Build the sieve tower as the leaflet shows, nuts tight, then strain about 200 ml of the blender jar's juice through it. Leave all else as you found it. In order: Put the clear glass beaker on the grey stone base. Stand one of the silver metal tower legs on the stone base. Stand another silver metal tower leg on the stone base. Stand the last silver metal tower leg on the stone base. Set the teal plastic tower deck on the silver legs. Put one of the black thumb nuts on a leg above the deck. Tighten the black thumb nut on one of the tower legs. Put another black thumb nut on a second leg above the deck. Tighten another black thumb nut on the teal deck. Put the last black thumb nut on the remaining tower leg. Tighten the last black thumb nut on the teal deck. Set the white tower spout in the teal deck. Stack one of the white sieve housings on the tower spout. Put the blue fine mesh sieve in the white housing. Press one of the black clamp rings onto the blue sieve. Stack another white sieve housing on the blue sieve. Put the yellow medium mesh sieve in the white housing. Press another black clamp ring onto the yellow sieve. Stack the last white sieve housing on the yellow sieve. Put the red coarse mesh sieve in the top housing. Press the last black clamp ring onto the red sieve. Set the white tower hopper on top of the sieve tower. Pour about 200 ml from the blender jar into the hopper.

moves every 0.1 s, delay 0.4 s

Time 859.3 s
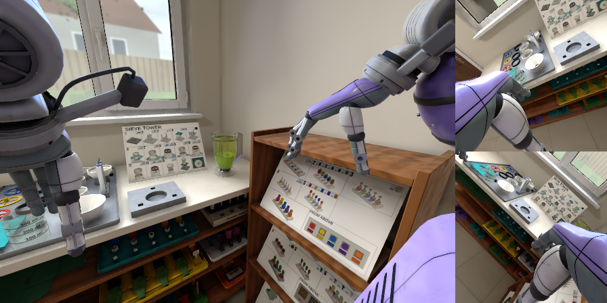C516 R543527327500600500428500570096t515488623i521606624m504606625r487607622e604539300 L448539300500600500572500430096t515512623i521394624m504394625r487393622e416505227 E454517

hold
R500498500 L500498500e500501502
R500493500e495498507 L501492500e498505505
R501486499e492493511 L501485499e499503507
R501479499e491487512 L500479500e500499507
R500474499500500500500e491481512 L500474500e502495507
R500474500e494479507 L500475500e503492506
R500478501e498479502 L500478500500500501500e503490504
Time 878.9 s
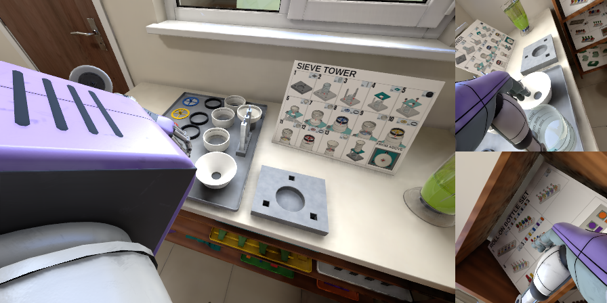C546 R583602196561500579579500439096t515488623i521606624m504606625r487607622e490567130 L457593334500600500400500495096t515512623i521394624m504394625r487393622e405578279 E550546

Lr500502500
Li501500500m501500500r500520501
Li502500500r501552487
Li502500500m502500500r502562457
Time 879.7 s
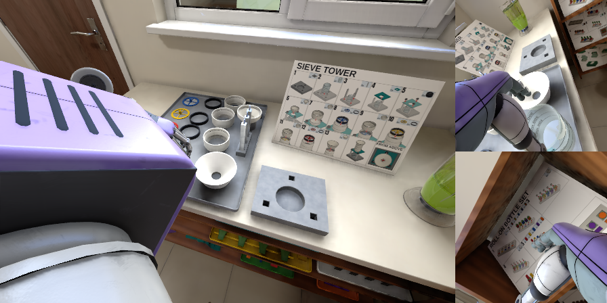C546 R583602196561500579579500439096t515488623i521606624m504606625r487607622e490567130 L457593334500600500400500495096t515512623i522395624m505394625r488433616e405579279 E550546

L500502500t500497501i501503501m500503500r500500497
L499508500t500496501i500505501m500502500
L499516500t500487503i500509502m500507501r500500497
L500520500t500497501i500501500m500503500r500500499
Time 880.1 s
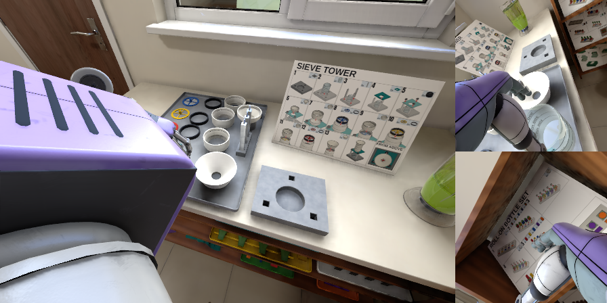C546 R583602196561500579579500439096t515488623i521606624m504606625r487607622e490567130 L457593334500600500400500495096t515512623i523394624m506394625r490461569e405579279 E550546

L500520499t500502500i500497500m501500500
L500515500m500498499r500500501
L500510500t500503499
hold
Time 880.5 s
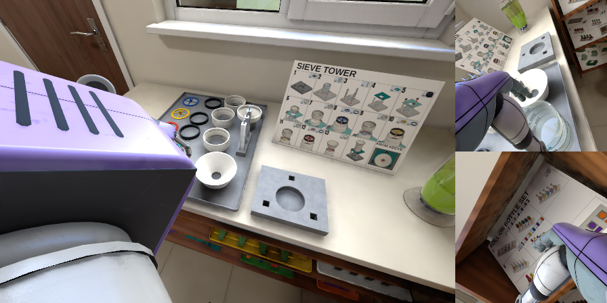C546 R583602196561500579579500439096t515488623i521606624m504606625r487607622e490567130 L457598334500600500400500495089t515504625i523401626m506399626r490460565e405580277 E550546

hold
L500500500
hold
Lt500495500i500502500m500504500
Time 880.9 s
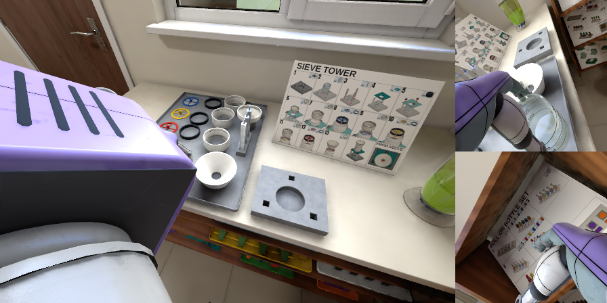C546 R583602196561500579579500439096t515488623i521606624m504606625r487607622e490567130 L457604334500600500400500495096t515508624i524397625m506397625r490460566e406581274 E550546

Lt500493500i500505500m500506500
Lt500494500m500506500
Lt500494500i500504500m500506500
Lt500493500i500505500m500506500
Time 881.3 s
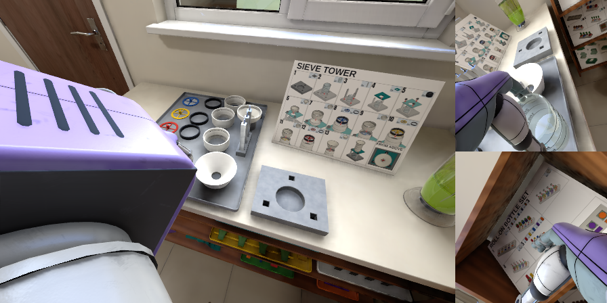C546 R583602196561500579579500439096t515488623i521606624m504606625r487607622e490567130 L457604334500600500400500495096t515509624i523397625m506398625r490460566e406582274 E550546

Lt500493500i500505500m500506500
Lt500499500i500504500m500506500
Li500505500m500501500
Lt500493500i500502500m500502500
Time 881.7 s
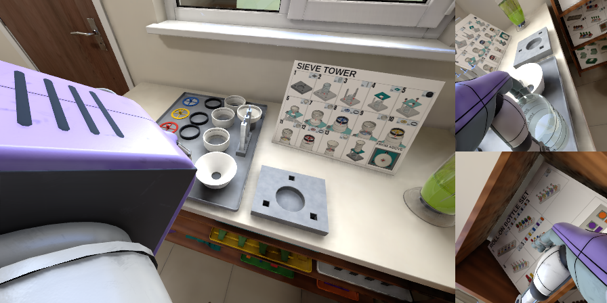C546 R583602196561500579579500439096t515488623i521606624m504606625r487607622e490567130 L457604334500600500400500495081t515500624i523403625m506405625r490460566e406582274 E550546

Lt500482500i500504500m500505500r500499498
Lt501474499i500508501m500510500r500500497
Lt501475499i499511501m500512499
L500499500t501476499i499513501m500513499r500500497
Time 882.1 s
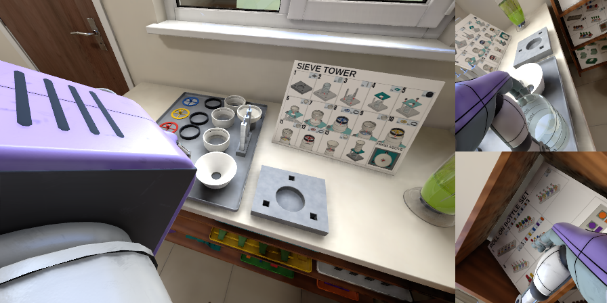C546 R583602196561500579579500439096t515488623i521606624m504606625r487607622e490567130 L457604334500600500400500495076t516500624i523409625m506408625r490460566e406582274 E550546

L500496500r500500497
L500489500m500513499
L502471500t501475498r500499497
L505455502
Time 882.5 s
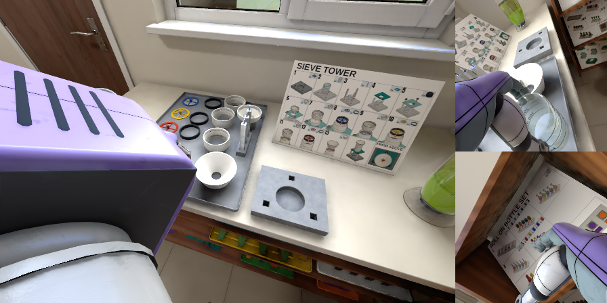C546 R583602196561500579579500439096t515488623i521606624m504606625r487607622e490567130 L457604334500600500400500495073t515496624i524408626m506408625r490460563e406582274 E550546

L518455506500501500500
L532466509500502500500r500499497
L544482511500503500500
L551493512500503499500
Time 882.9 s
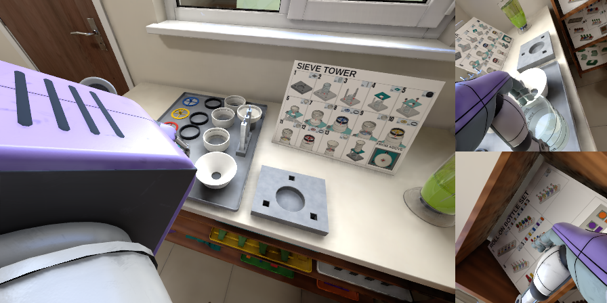C546 R583602196561500579579500439096t515488623i521606624m504606625r487607622e490567130 L458595334500600500400500495073t515496624i524408626m506408625r490459559e405580277 E550546

L555499509500503499500
L555500505500502500500
L557500500500503499500
L555500496500503499500
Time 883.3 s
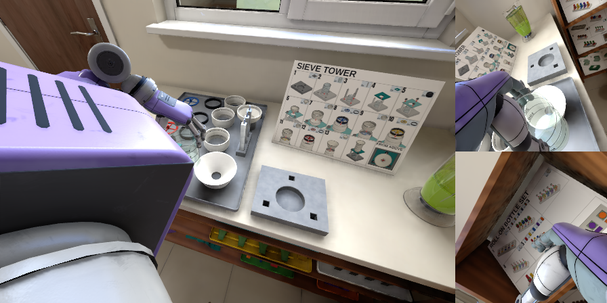C546 R583602196561500579579500439096t515488623i521606624m504606625r487607622e490567130 L473583338500600500400500499073t516496624i524408626m506408625r490458556e406573292 E550546

L552500492501503499500
L549499489501503499500
L541500488500502498500e518455528
L528501490e516475517
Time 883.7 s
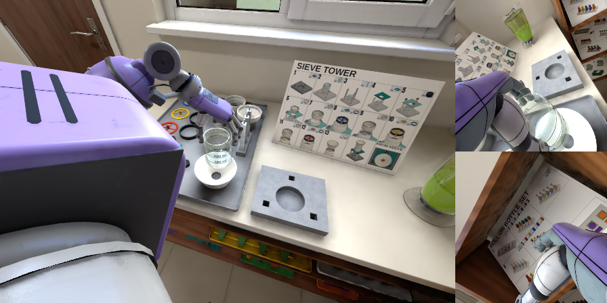C546 R583602196561500579579500439096t515488623i521606624m504606625r487607622e490567130 L496583340499600499400499503073t516496624i524408626m506408625r490458556e411563310 E550546

L521502491500501498500e514505509
L521502491
L522502490500501499500
L529505484500502500500
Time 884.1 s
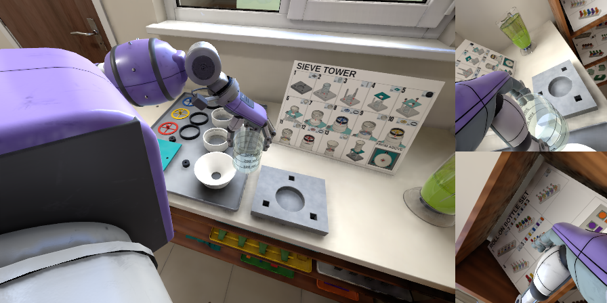C546 R583602196561500579579500439096t515488623i521606624m504606625r487607622e490567130 L515584335499600500400499506073t516496624i524408626m506408625r490458556e418544325 E550546

L538510476500503500500
L544512469500503499500
L542512466500503499500
L532513471
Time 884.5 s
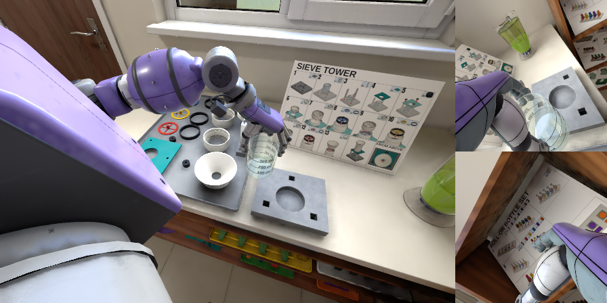C546 R583602196561500579579500439096t515488623i521606624m504606625r487607622e490567130 L524585331500600500400500508073t516496624i524408626m506408625r490458556e427551328 E550546

L519514482500501500500
L509511491
hold
hold
